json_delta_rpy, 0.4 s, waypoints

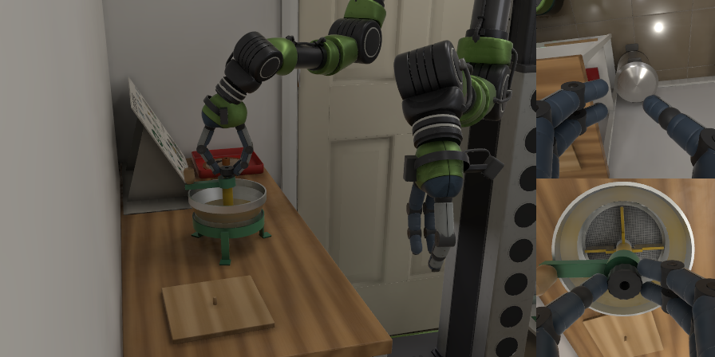R 584 104 178, -2 -1 -100, -99 16 2, 25, tips 0 -23 145, 12 19 146, -12 20 147. L 382 611 209, 0 0 -100, 17 99 0, 30, tips 0 24 146, 12 -23 147, -12 -23 147. Base. Camera 737 1267 569, -19 -92 -34, -98 20 -1

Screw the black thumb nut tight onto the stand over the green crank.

{"right": {"position": {"x": 0.8, "y": -0.2, "z": 0.0}, "rotation": {"roll": 0.5, "pitch": -0.9, "yaw": 24.0}, "grip": 0.05, "thumb": {"thumb_x": 0.0, "thumb_y": 13.2, "thumb_z": -4.8}, "index": {"index_x": 0.0, "index_y": -9.2, "index_z": -2.9}, "middle": {"middle_x": 0.0, "middle_y": -10.0, "middle_z": -3.9}}, "left": {"position": {"x": 0.2, "y": 0.2, "z": -0.1}, "grip": 0.24, "index": {"index_x": 0.0, "index_y": -0.3, "index_z": -0.1}, "middle": {"middle_x": 0.0, "middle_y": -1.0, "middle_z": 0.0}}, "base": {"forward": 0.3, "left": -0.7, "turn_left": 0.0}}
